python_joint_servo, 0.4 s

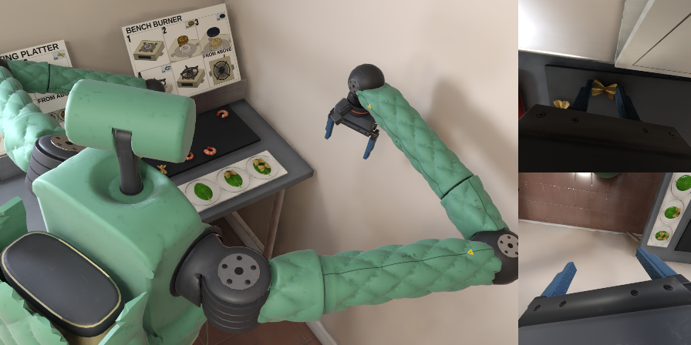R joints 93 48 -78 116 -83 102 -111, 679 -176 414, 0 0 -100, 0 100 0, 110. L joints 62 75 -84 106 70 -72 -80, 661 546 34, 5 9 -99, 90 -43 0, 41. Torso joints 807. Base. Camera -382 -510 1365, 61 34 -71, 57 -81 10
right.servo_j([1.617, 0.839, -1.362, 2.025, -1.441, 1.773, -1.939])
right.gripper.move(0.110)
left.servo_j([1.077, 1.301, -1.472, 1.853, 1.218, -1.256, -1.395])
left.gripper.move(0.041)
torso.move(0.807)
base.move(0.000, 0.000, 0.000)

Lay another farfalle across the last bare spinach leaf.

right.servo_j([1.617, 0.839, -1.362, 2.024, -1.441, 1.773, -1.941])
left.servo_j([1.122, 1.291, -1.480, 1.962, 1.212, -1.327, -1.272])
left.gripper.move(0.036)
